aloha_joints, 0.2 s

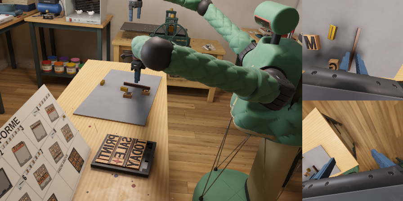R joints 123 52 -110 76 -72 101 -145, 857 -500 299, 0 0 -100, -22 -98 0, 110. L joints 110 25 -109 106 105 -76 69, 717 -23 57, 0 0 -100, -10 -99 0, 20. Torso joints 527. Base. Camera 456 1272 652, 11 -87 -48, -98 -17 8
[1.927, 0.444, -1.898, 1.842, 1.832, -1.322, 1.211, 0.18, 2.153, 0.904, -1.919, 1.318, -1.265, 1.769, -2.535, 1.00, 0.527, 0.000, 0.000, 0.000]

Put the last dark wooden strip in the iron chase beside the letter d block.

[1.916, 0.439, -1.903, 1.837, 1.826, -1.322, 1.211, 0.18, 2.153, 0.904, -1.919, 1.318, -1.265, 1.769, -2.536, 1.00, 0.527, 0.000, 0.000, 0.000]
